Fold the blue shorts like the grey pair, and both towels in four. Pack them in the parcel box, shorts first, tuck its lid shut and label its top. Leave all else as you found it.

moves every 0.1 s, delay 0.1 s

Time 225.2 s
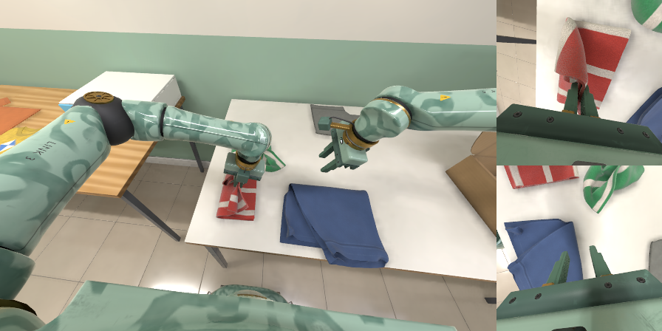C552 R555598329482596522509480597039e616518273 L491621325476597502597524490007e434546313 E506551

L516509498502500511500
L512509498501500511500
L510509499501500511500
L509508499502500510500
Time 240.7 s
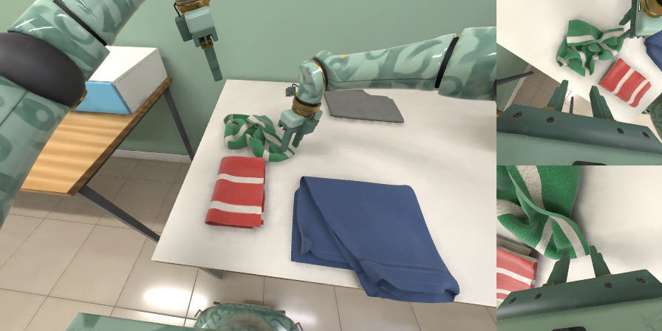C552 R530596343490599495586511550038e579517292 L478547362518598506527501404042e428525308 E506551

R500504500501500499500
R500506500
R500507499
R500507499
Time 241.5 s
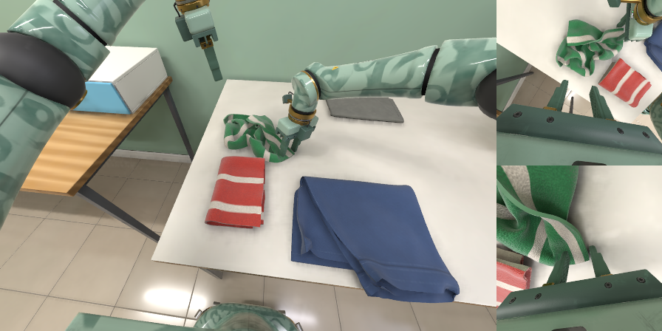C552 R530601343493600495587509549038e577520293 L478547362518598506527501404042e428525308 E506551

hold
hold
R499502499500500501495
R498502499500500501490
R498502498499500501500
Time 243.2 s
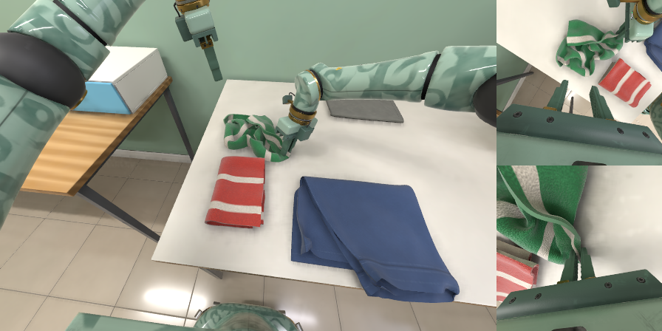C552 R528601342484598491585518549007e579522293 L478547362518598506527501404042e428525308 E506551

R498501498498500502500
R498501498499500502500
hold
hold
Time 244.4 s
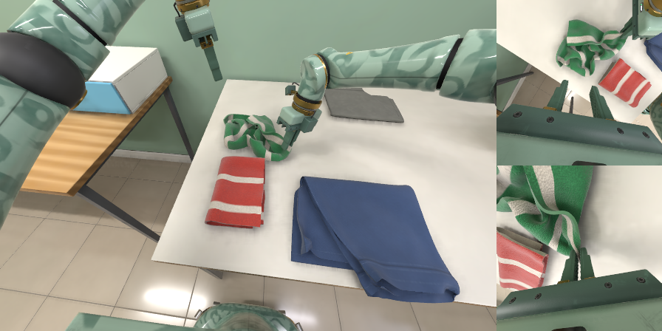C552 R527592341481598489585522548006e580518292 L478547362518598506527501404042e428525308 E506551

R502485501504496498500
R503485501508492497500
R504484499510491496500
R505484498511492496500
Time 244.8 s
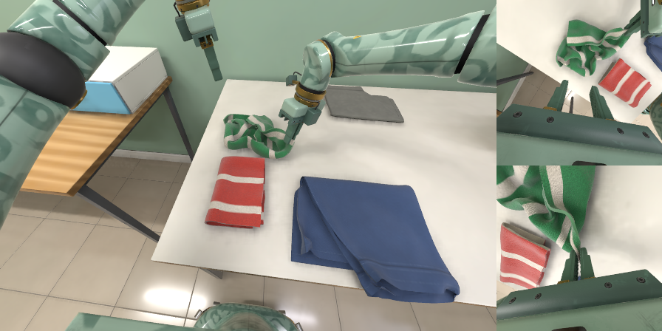C552 R528586341484598494582517555006e581512290 L478547362518598506527501404042e428525308 E506551

R505484498511491496500
R505484497510491496500
R506484496510491496500
R507484496510491496500
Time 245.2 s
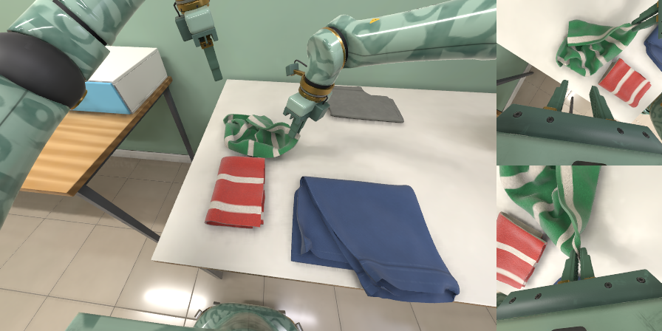C552 R530580341489599507576504565006e585505285 L478547362518598506527501404042e428525308 E506551

R506483495510491496500
R506484496509492496500
R503490497505495497500
R501496498
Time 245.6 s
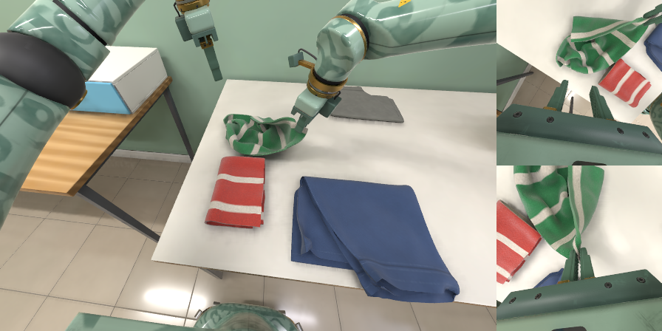C552 R533572339494597522565487575006e589498280 L478547362518598506527501404042e428525308 E506551

R500499499500500500500
hold
hold
hold
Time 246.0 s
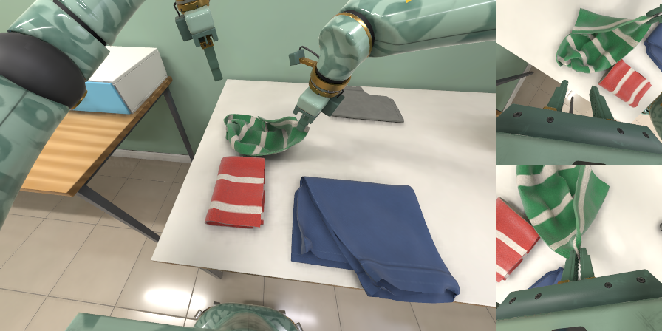C552 R534572339494597523564486576006e589498279 L478547362518598506527501404042e428525308 E506551

R500500500
hold
hold
L501500500501501499497
L504505502504505498500
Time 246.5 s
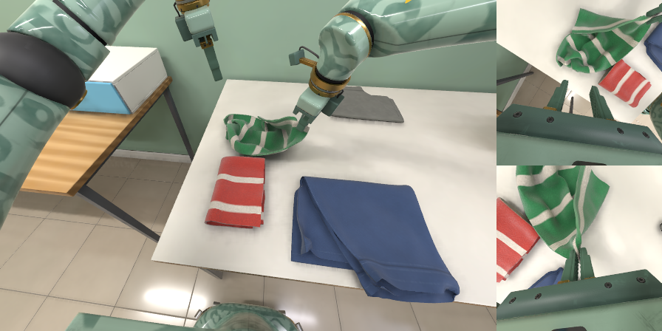C552 R534572339494597523564486576006e589498279 L478547362518598506527501404042e428525308 E506551

L507511504507510498500
L509515505508512497500
L510515506508512497500
L509514506509512497500
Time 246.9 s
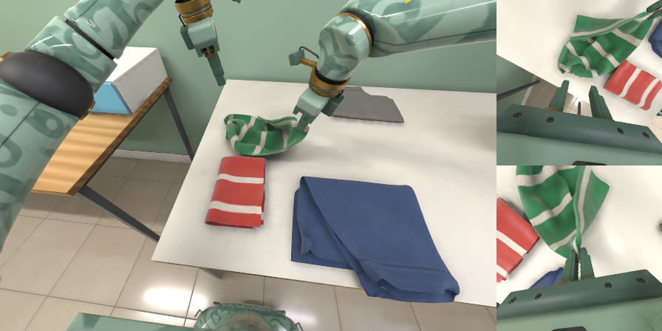C552 R534572339494597523564486576006e589498279 L481551364523597512515508402039e427531308 E506551

L510513505509512497500
L509514505509512497500
L510514505509512497500
L510514505509512497500
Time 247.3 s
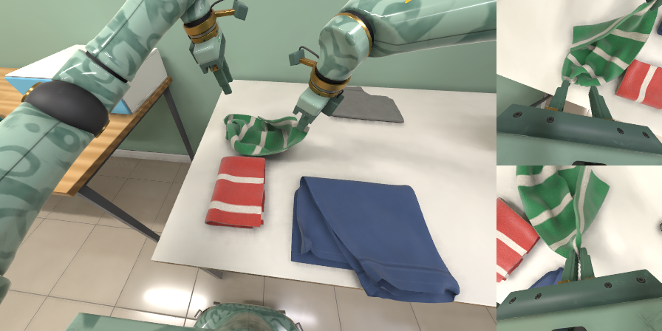C552 R534572339494597523564486576006e589498279 L485557366530593519498521402039e427540309 E506551

L510513505508512496500
L510513505508512496500
L510513505509512497497
L510513505509512497500
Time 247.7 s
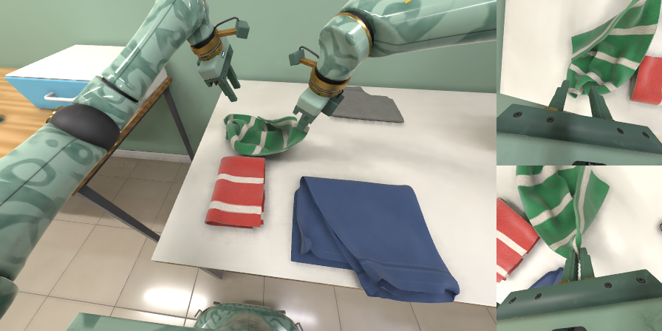C552 R534572339494597523564486576006e589498279 L490564369538589525481534408039e427549308 E506551

L509513504509512497500
L509514504509512497500
L510514505509512496500
L510513505509511496500
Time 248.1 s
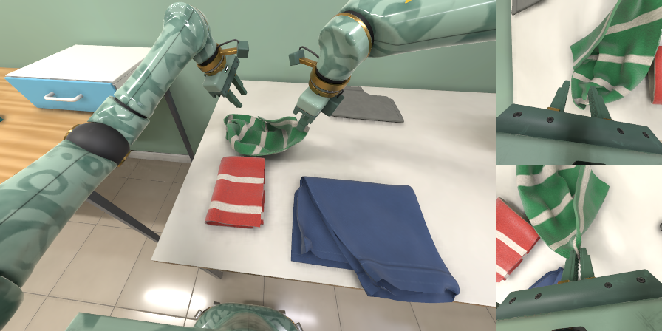C552 R534572339494597523564486576006e589498279 L494570371547584528467546418036e428557306 E506551

L510513504509511497500
L510513504509512497500
L509513504509512497500
L509513504509512497500
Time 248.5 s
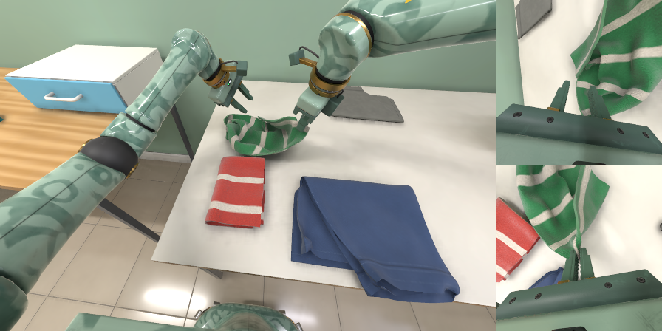C552 R534572339494597523564486576006e589498279 L498576374556577530456558432036e429564304 E506551

L509512503508511497500
L506507502505506498500
L502502500502502499500
L500499499
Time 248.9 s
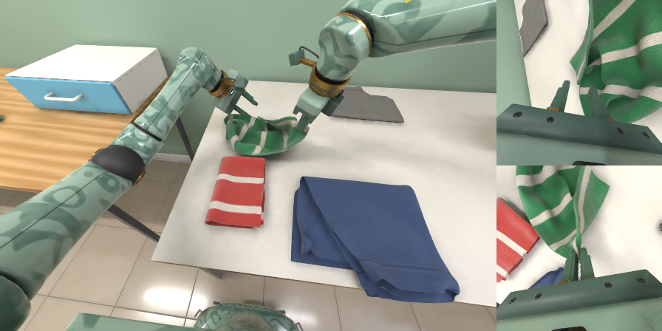C552 R534572339494597523564486576006e589498279 L502581375563572529449567446036e431568302 E506551

hold
hold
L507508503502502500496
L514517506505504499495
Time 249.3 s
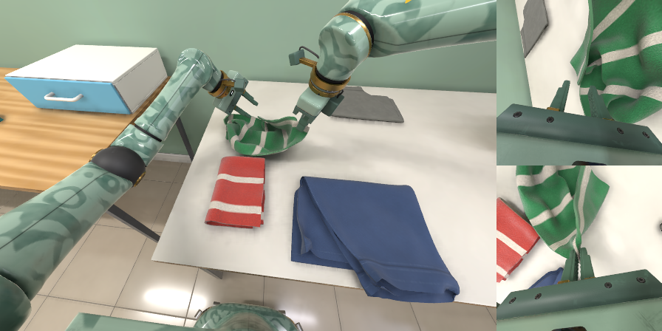C552 R534572339494597523564486576006e589498279 L502582376564571529449567447036e431569302 E506551

L517519506506504499500
L515516506506504499500
L512513504506504499500
L510511503506504500500
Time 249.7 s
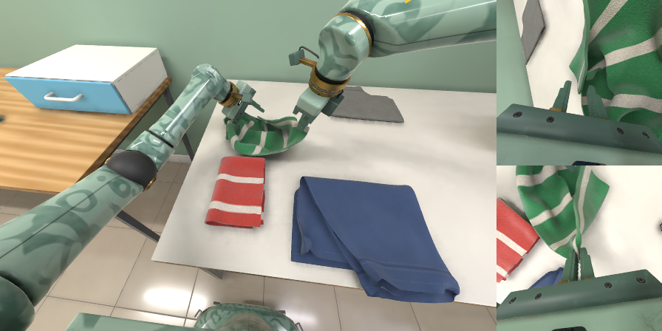C552 R534572339494597523564486576006e589498279 L509590379567568530446572456031e437571302 E506551

L508509503504502500500
L506507502502501500497
L505505502
L504503502
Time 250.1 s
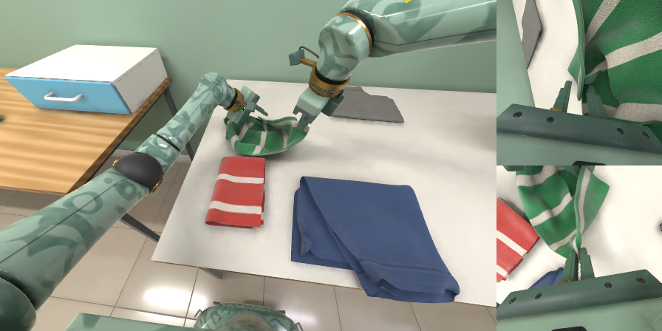C552 R534572339494597523564486576006e589498279 L512594380568567531445574461028e440572301 E506551

L504501501
L505499501
L505498502
L505499502
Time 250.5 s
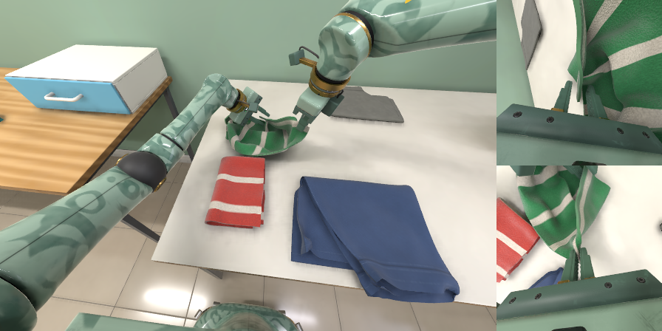C552 R534572339494597523564486576006e589498279 L514594381568567531445574461028e442571301 E506551

L505500502
L505499502
hold
hold
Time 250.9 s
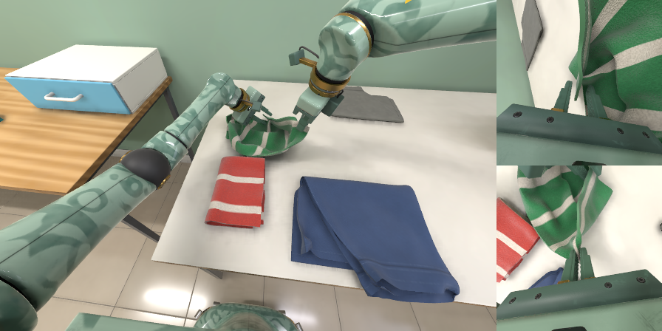C552 R534572339494597523564486576006e589498279 L516594382568567531445574461028e445569302 E506551

hold
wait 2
L501500501
L501500503500500500496
L501499504
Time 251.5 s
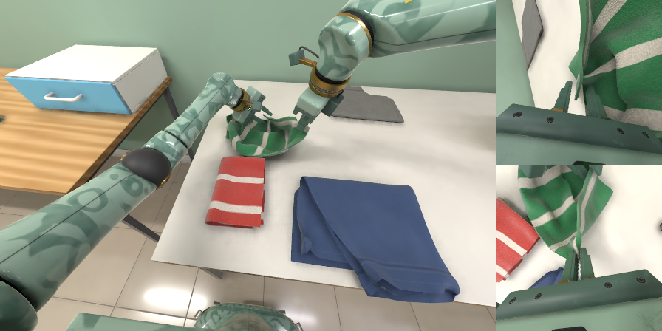C552 R534572339494597523564486576006e589498279 L516595382568567531445574461028e446569302 E506551

L501499503
hold
hold
L500499499500499500492
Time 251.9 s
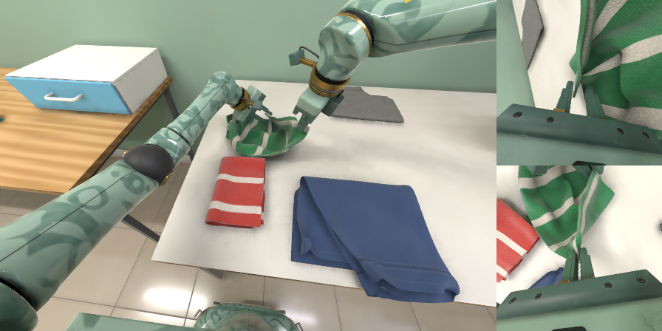C552 R534572339494597523564486576006e589498279 L517595384568567531445574461024e447567303 E506551

hold
L500500500
hold
hold
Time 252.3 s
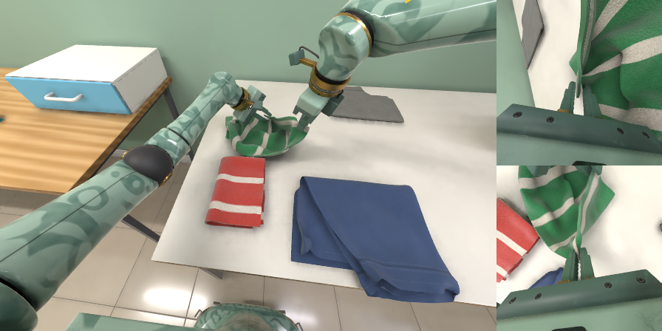C552 R534572339494597523564486576006e589498279 L517595384567567531445574461016e447568303 E506551

hold
L500499499500500500492
hold
hold
L500500499500500500504
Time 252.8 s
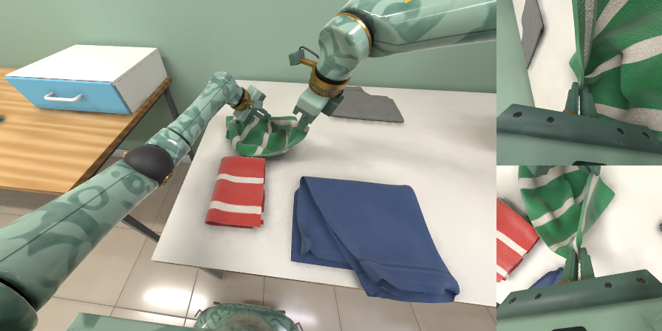C552 R534572339494597523564486576006e589498279 L517595384568567531445574461005e447568303 E506551

L500499500500500500495
L500499500
hold
hold
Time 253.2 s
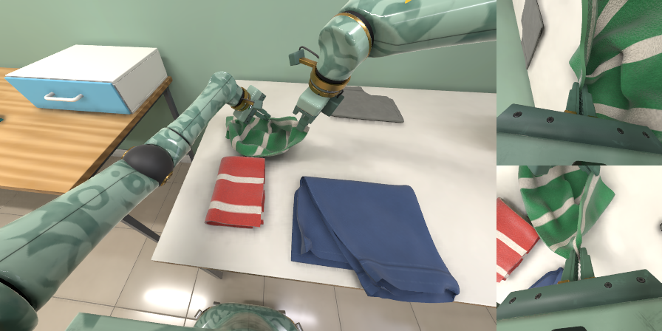C552 R534572339494597523564486576006e589498279 L517595384567567531445574461003e447567303 E506551

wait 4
R502498499502499499500 L494491496495498502500
R504497500504498497500 L487483492489495503500
R505495500505497497500 L485479489487494504500
R504494501504497497500 L485480489486494505500
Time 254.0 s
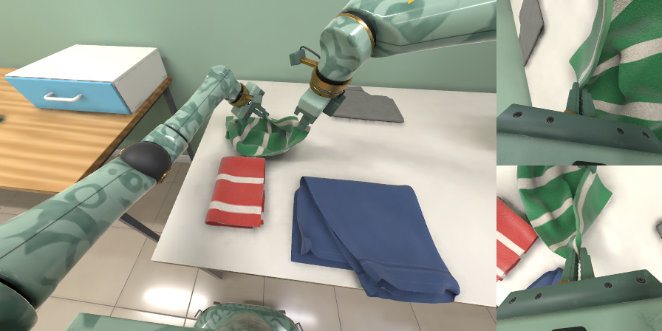C552 R535571339496596526562482576006e589497279 L514591382565570528445569453003e446566303 E506551

R505494501504498497500 L486479489486494505500
R504493501504498496500 L487478488486493505500
R504490501505497496500 L488477488486493505500
R504490501504497497500 L488476487486494505500
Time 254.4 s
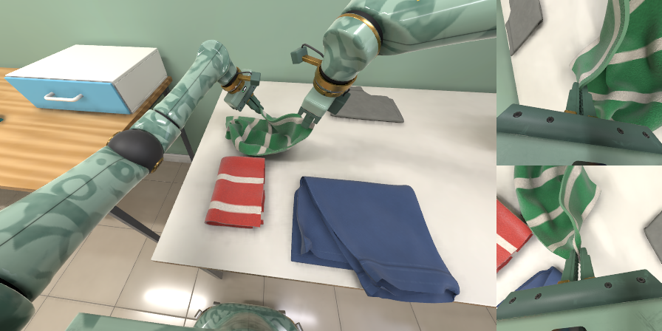C552 R537569340499595532558475577006e590495277 L508583378558579520447555435003e443559306 E506551

R505490502504497497500 L489476486486494505500
R505489502504497497500 L491476487487493504500
R505488501503495497500e507500496 L492475487493492504500
R505487501502493498500e510502496 L492474488500491504500
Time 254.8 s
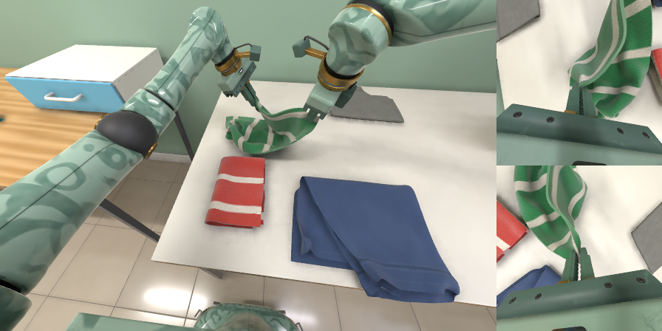C552 R539565341502593538553467578006e590492274 L504572372551586509451537421003e444551308 E506551

R504485502502492498500e508500495 L493473488503491504500
R504482502502492498500e505497494 L493473488503491504500
R504479503502492498500 L493473487503490504500
R504477503502492498500e506498494 L493472487503490504500
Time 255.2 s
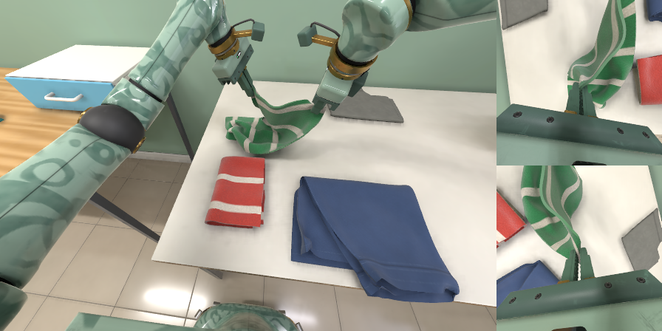C552 R541558342500591541543463582006e594492272 L501561368544588518460537416003e438549309 E506551

R504476502501492498500e508502496 L493471486503490504500
R504475503501492498500 L494470486504490504500
R504474504502492498500 L494470485504491504500
R504472503502492498500 L493469485503491504500
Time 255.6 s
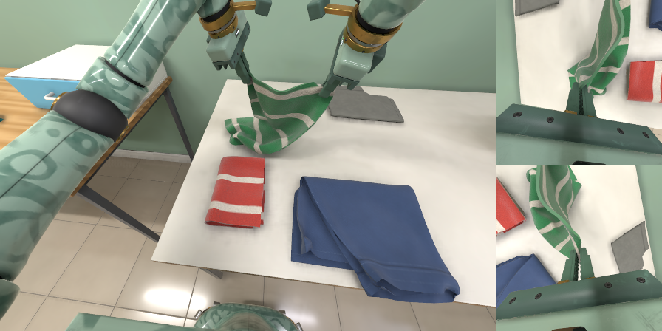C552 R542548343497590543531460586006e596491270 L498549362535589529471540413003e433542309 E506551

R505470503502492498500 L494468485503490504500
R504471504502492499500 L496471485503491504500
R503481502 L497482490502494502500
hold
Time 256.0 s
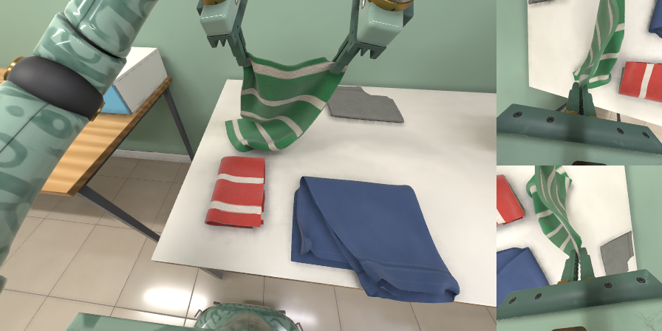C552 R544536345494589545519457588006e597489267 L495536356525589538481543412003e430529309 E506551

L500499500500500500500
hold
hold
hold
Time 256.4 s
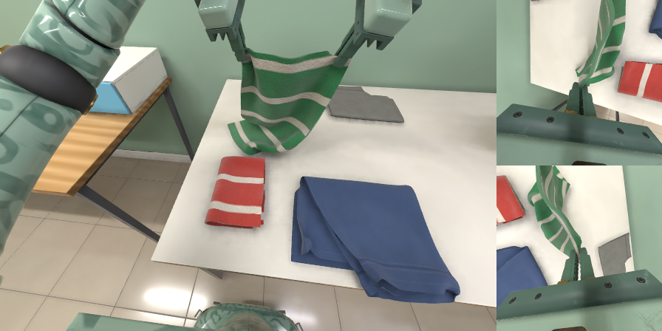C552 R545534345494589545519457588006e597488267 L495534355524589539482544412003e429528308 E506551

L500499499
L501499499
hold
hold
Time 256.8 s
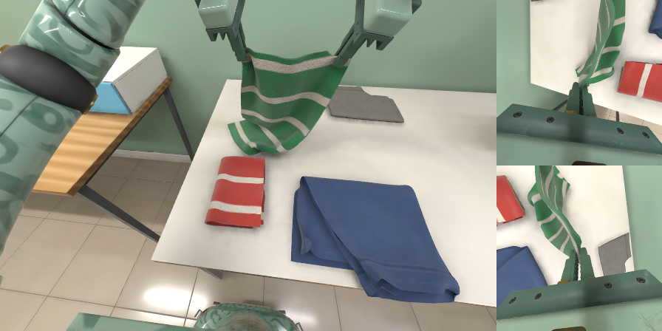C552 R545534345494589545519457588006e597488267 L495534355524589539482544412003e430528308 E506551

hold
hold
hold
hold
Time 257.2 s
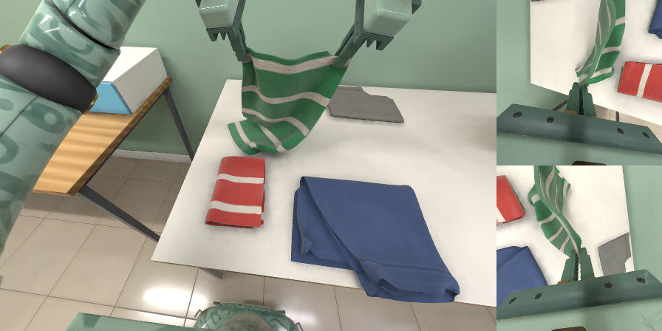C552 R545534345494589545519457588006e597488267 L496534355524589539482544412003e430528308 E506551

hold
hold
hold
hold
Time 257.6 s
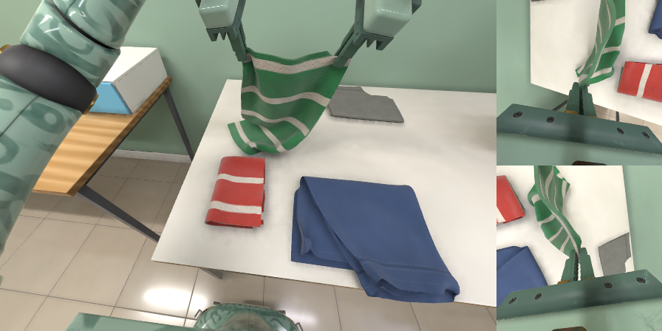C552 R545534345494589545519457588006e597488267 L495534355524589539482544412003e430528308 E506551

R495490496498498499500 L494490493498498500500
R490481493496497499500 L488481488496497501500
R488476491495497499500 L484477486495497501500
R489477492495497499500 L485478486495496501500
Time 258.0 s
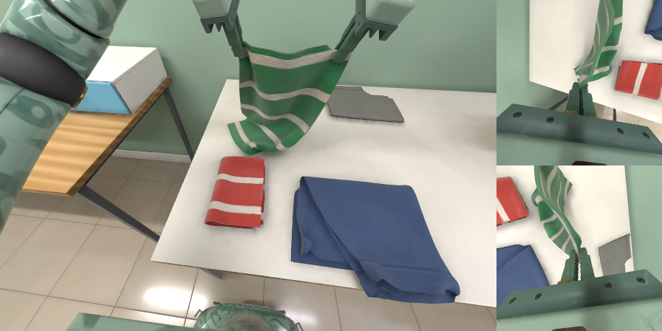C552 R543530344493591542516459590006e595486267 L493530352523590537484541410003e428523307 E506551

R489479493495498499500 L486479487495496501500
R489478492495498499500 L486478487494496501500
R489478491495497499500 L486478486494497501500e496477492
R490480492495497500500e487497504 L487479487495497500500
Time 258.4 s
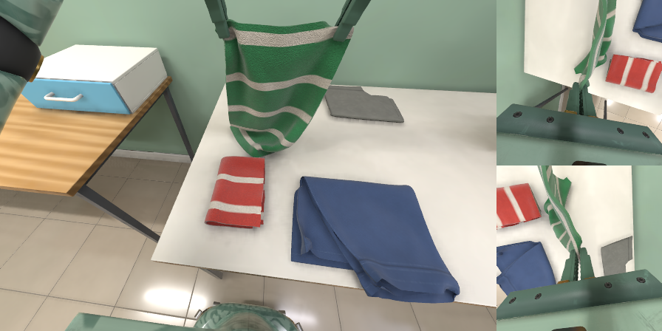C552 R538521341493594535512466593006e587482267 L487521347520593531488534407003e424512304 E506551

R494487496e493500504 L492487492
R498496499499500500500e497500502
Re499500501
hold
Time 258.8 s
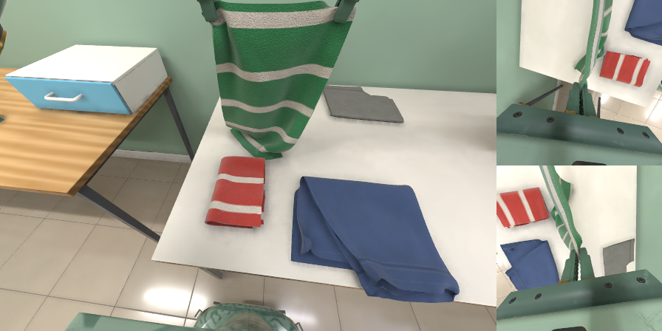C552 R535515339492595530510471595006e584481268 L483515343519594528491530405003e422507302 E506551

hold
hold
hold
hold
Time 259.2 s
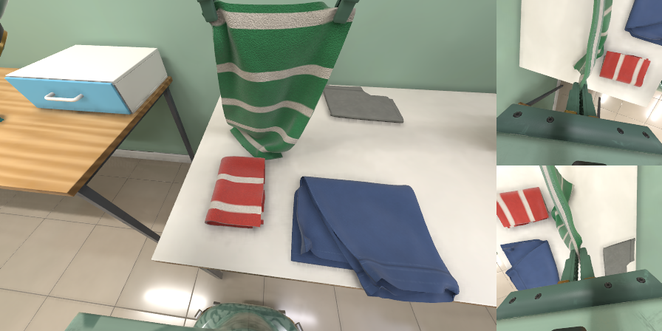C552 R535516339493595530510471595006e584481268 L483515343519594528491530405003e422507302 E506551

R500497498 L500498499
R500492498e500496499 L500492498e498486494
R500485497e499491499 L500485497e497475489
R500479496501500499500e497485497 L499478496501500500500e498470487
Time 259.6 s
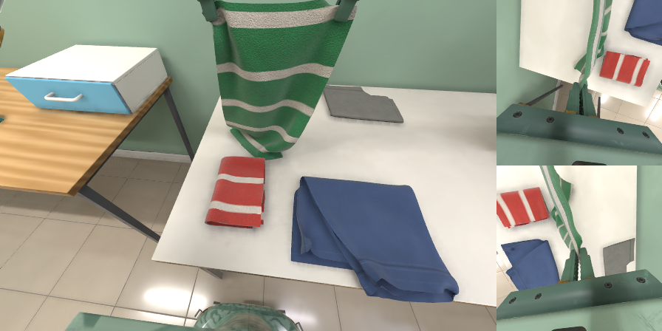C552 R535515339492595530510471595006e584481268 L484515344519594527490530405003e422506301 E506551

R500474497e495482496 L499475497e501470487
R500473499e493481496 L499472499e504470488
R500476500e494482497 L500476500e504474490
R501478499e495481496 L500478499e504476491
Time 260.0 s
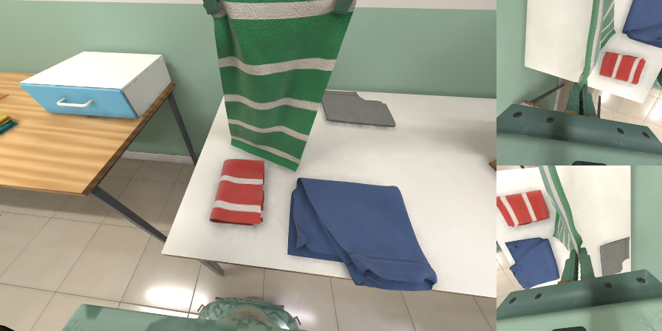C552 R535513343493595531509470595006e582483272 L484513348519594528490530405003e423501300 E506551

R500478499e495481496 L500478499e504477492
R499479499e495481497 L500478499e504477492
R500478500e494481496 L500478500e504477492
R501479500e494481497 L500479500e505478493
